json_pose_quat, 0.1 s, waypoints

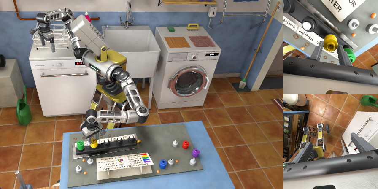R 251 -316 418, 0 0 -100, 0 -100 0, 110. L 412 325 119, 0 0 -100, 99 -13 0, 41. Base. Camera 990 1098 1316, -60 -46 -65, -66 75 8
{"right": {"position": [0.251, -0.316, 0.418], "rotation": [0.000, 1.000, 0.000, 0.000], "gripper": 0.110}, "left": {"position": [0.412, 0.325, 0.119], "rotation": [0.001, -0.752, -0.659, 0.000], "gripper": 0.041}, "base": [0.000, 0.000, 0.000]}

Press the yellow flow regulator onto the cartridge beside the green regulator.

{"left": {"rotation": [-0.001, -0.752, -0.659, 0.000]}}
